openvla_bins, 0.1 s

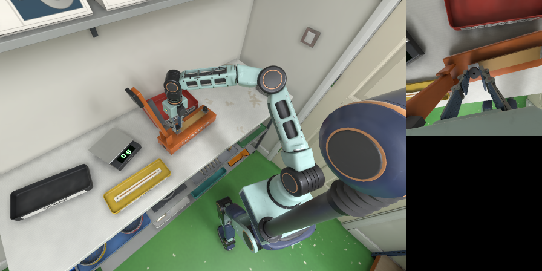R -133 -49 935, -7 56 83, 70 -56 44, 29. Base. Camera 873, 6 -56 -82

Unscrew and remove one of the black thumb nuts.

128 127 127 128 128 128 47 128 128 128
